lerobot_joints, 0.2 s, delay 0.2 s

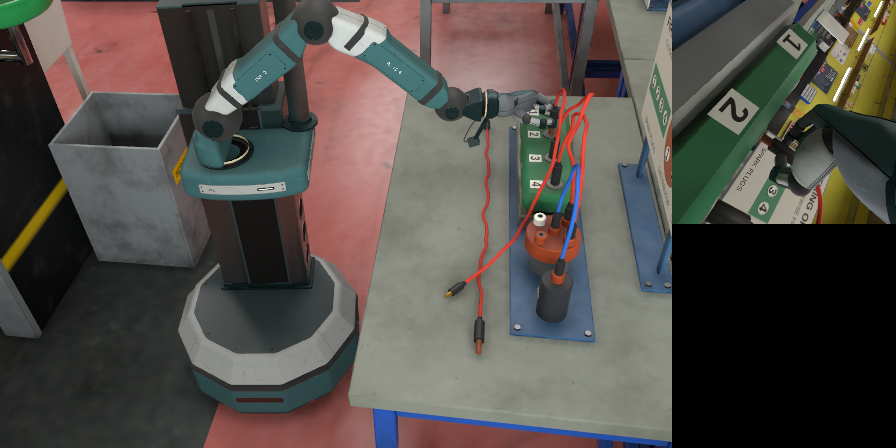R joints -89 42 91 -41 -84, 105 772 141, 61 79 -9, -78 62 7, 4, tips 17 32 107, 18 58 110, 7 45 62. Torso joints 472. Base. Camera 1417 420 1029, -74 -9 -67, -5 100 -8
{"j1.pos": -89.0, "j2.pos": 42.0, "j3.pos": 91.0, "j4.pos": -41.1, "j5.pos": -84.0, "grip.pos": 5, "thumb_x.pos": 16.6, "thumb_y.pos": 31.9, "thumb_z.pos": 107.1, "index_x.pos": 18.3, "index_y.pos": 57.5, "index_z.pos": 109.5, "middle_x.pos": 6.5, "middle_y.pos": 44.9, "middle_z.pos": 62.3, "t1.pos": 472.1, "forward.pos": 0.0, "left.pos": 0.0, "turn_left.pos": 0.0}

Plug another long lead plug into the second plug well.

{"j1.pos": -89.0, "j2.pos": 44.0, "j3.pos": 91.0, "j4.pos": -43.0, "j5.pos": -84.0, "grip.pos": 0, "thumb_x.pos": 18.7, "thumb_y.pos": 49.1, "thumb_z.pos": 96.0, "index_x.pos": 24.3, "index_y.pos": 32.7, "index_z.pos": 88.8, "middle_x.pos": 6.5, "middle_y.pos": 44.5, "middle_z.pos": 62.7, "t1.pos": 471.9, "forward.pos": 0.0, "left.pos": 0.0, "turn_left.pos": 0.0}
